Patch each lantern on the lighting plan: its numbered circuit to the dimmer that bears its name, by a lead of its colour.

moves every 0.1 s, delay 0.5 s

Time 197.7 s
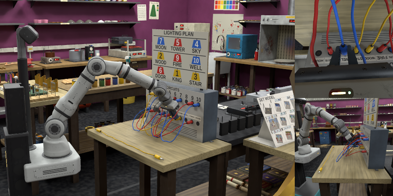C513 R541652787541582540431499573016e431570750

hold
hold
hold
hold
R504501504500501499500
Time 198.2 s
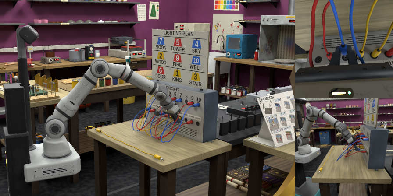C513 R544657789544582537437500577016e435573753

R508502508
R510502510
R510501508
R510499507
R511499508
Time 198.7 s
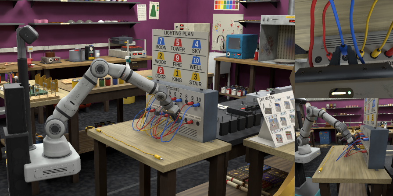C513 R545657790545582536437500578016e435573753

R512500510
R514500511
R516500513
R516500513
R512500510
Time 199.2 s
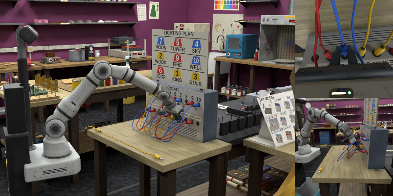C513 R550658794545582536437500578016e439577755

hold
R505500504
R500500500500501499500
R498500499
hold
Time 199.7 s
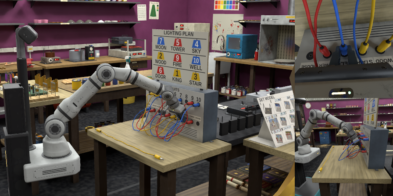C513 R554658797544582537437499578016e443581757

hold
hold
hold
R499499499499500501514
hold
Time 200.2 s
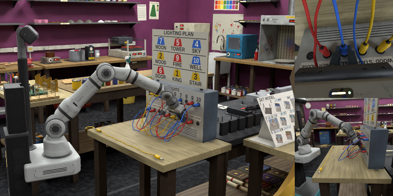C513 R553658797546581537437500578016e442579756

hold
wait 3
R498497499
R496492497
R492483494
R487474490
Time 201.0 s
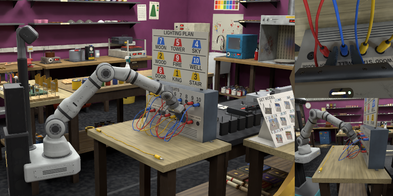C513 R553658797545581537437500578030e442579756

R481464486
R477456482
R474454480
R472455480500499500500
R468459484500496500500
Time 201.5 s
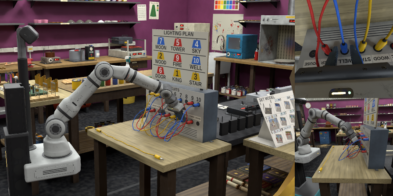C513 R550653794545581537437500578030e438575755

R461465489499492501500
R453478499499488501500
R447492509499484501500
R444503516499482501500
R445509520499481502500
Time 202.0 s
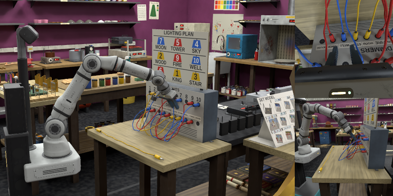C513 R537631785545581538436500577030e421563749

R445511521499480502500
R445513522499480501500
R445514522499481501500
R446515523499481501500
R447515523499480501500
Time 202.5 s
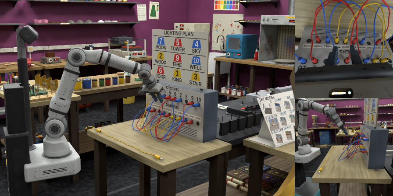C513 R510627789532582546418501557030e403556746

R448516522499480501500
R447516522498481501500
R447517523498481500500
R448517523499480500500
R449518522499480501500
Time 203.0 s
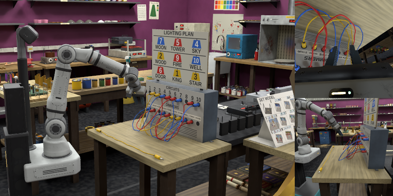C513 R482634800514584553403500525030e390553746

R449520521499481501500
R449521522499481500500
R451523521499480500500
R453526520499480500500
R456531519499481500500
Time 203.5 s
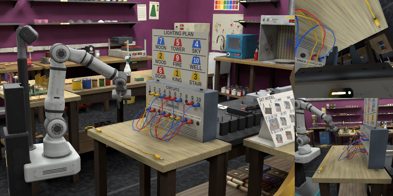C513 R455643811495585552400500491030e383552746

R459536518499481500500
R469538514499483500500
R482538508500487500500
R492532503500491500500
R498524500500495500500
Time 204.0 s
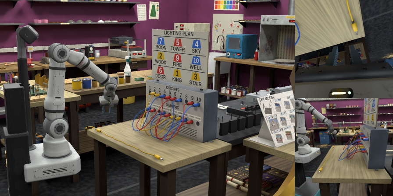C513 R430656821479586546410500457030e383552748

R500514500500497500500
hold
R500501500
hold
hold
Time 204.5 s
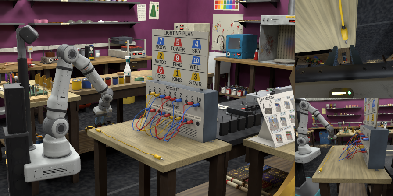C513 R420673825470587539420500439030e391554757

R499502498500499500500
R498505495500498501500
R498513495500498501500
R499519498
R500519500
R500515500
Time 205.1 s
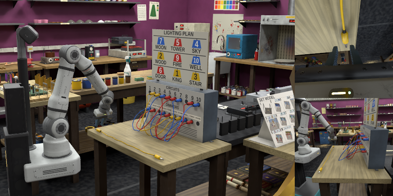C513 R420675825469587539422500438030e394555760

R500508499
hold
hold
R500500500500500500470
hold
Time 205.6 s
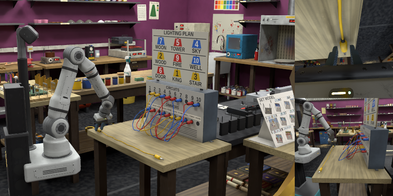C513 R420683823468587538423499436030e399557765

hold
hold
hold
hold
R500499500
R500493500500502500500
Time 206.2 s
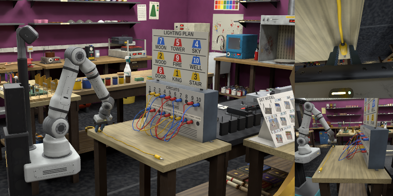C513 R420684823468586539423500436018e400558765

R500486500500505500500
R502477501500509500500
R505470502500513500500
R510465503500516500500
R514464504500519500500
R517465506500520500500
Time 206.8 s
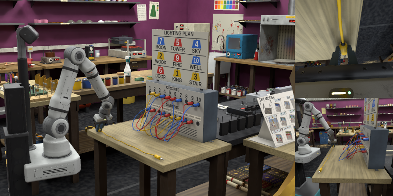C513 R420681823469587539421500439016e397556763

R518466507500520500500
R521467507500520500500
R524468508500521500500
R528468510500521500500
R530468512500520500500
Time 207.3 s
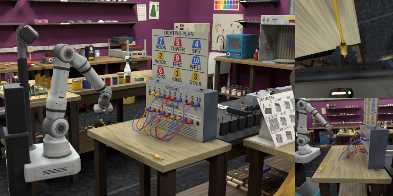C513 R425665825482587547407500464016e385552751

R532469513500520500500
R534469514500521500500
R536469515500521500500
R537470516500521500500
R539471517500520499500
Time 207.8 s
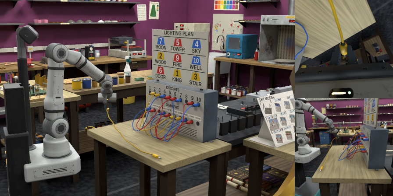C513 R437649829498587550400499496016e379552746

R540472517500520499500
R541475519500521500500
R543479521500521500500
R545489525500520500500
R545499527501519500500
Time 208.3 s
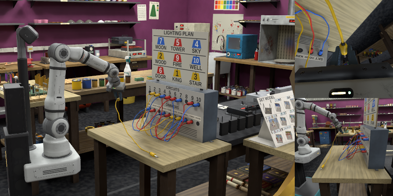C513 R457632838517587546407500536016e383552750

R540509526501516499500
R532513523500513499500
R522513516500510499500
R514511511500507500500
R506506504
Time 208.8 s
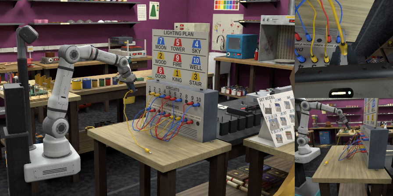C513 R479624850532587537425500566016e396556764

hold
hold
hold
hold
R503499503501500499500
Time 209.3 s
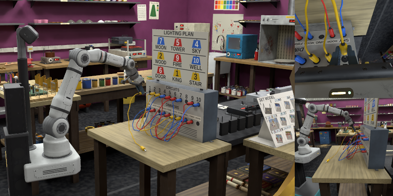C513 R490629858538587531436500577016e404561773

R506499505
R508499507
R508500507
R509499507
R511500508
R513499511
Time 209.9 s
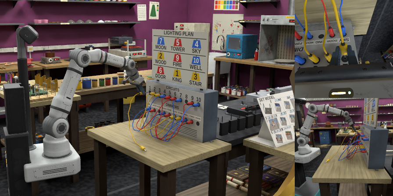C513 R491629859539586532436500577016e405562774

R514500512501500499500
R515500513
R518500515501500499500
R516499514
R510499509
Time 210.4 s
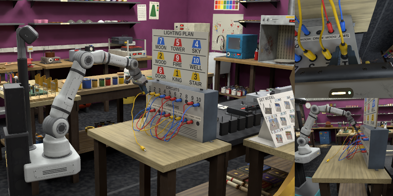C513 R496629863539587532436500577016e410565778

R502499502
R497499498
R496498497
R496498497
hold
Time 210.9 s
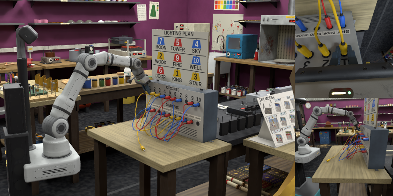C513 R499629865538587531437500577016e413569782

hold
R496498497500500500514
hold
hold
hold
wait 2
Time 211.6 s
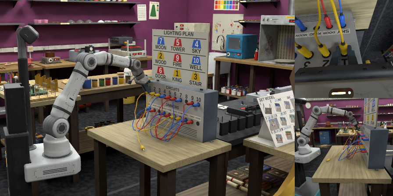C513 R499630865539586532437500577016e412567780

R498496499
R496491497
R492483492500502500500
R488475487500505500500
R487472482501509499500
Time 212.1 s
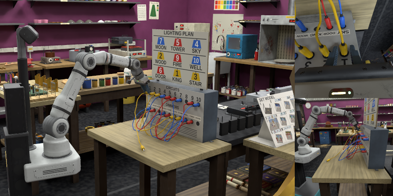C513 R498629865539586532437500577030e411567780

R488476478501515498500
R491482475501519498500
R493487474501520498500
R496493471501520498500
R497498466501520497500
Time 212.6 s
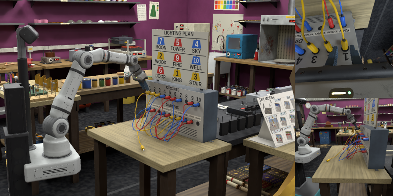C513 R494620860542586530442500581030e406563775

R497504461500521498500
R498508457500521498500
R499511455500521498500
R500514453500520497500
R500515451499520497500
